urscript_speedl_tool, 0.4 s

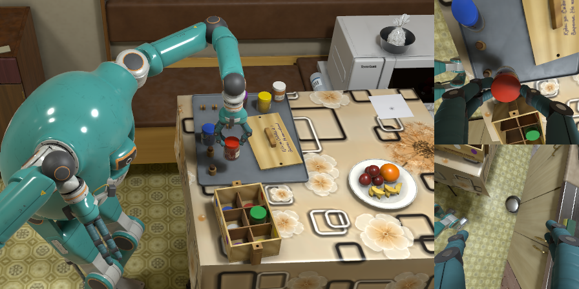R -228 1158 858, 37 92 -14, 36 -28 -89, 126, tips 0 -75 146, 12 74 147, -12 74 147. L 96 1337 1400, 3 100 0, 99 -3 -12, 42, tips 0 30 145, 12 -29 146, -12 -29 147. Base. Camera 2241, 2 70 72, 100 -3 0

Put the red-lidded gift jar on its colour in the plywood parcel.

speedl(in_tool([0.000, 0.000, 0.000, 0.00, 0.00, 0.00]), a=5) # right
rq_move(0) # right
set_thumb([0.000, 0.000, 0.000]) # right
set_index([0.000, 0.000, 0.000]) # right
set_middle([0.000, 0.000, 0.000]) # right
speedl(in_tool([-0.066, 0.037, -0.072, 0.00, 0.02, -0.67]), a=5) # left
rq_move(201) # left
set_thumb([0.000, 0.000, 0.000]) # left
set_index([0.000, 0.000, 0.000]) # left
set_middle([0.000, 0.000, 0.000]) # left
set_base([0.000, 0.000, 0.000])
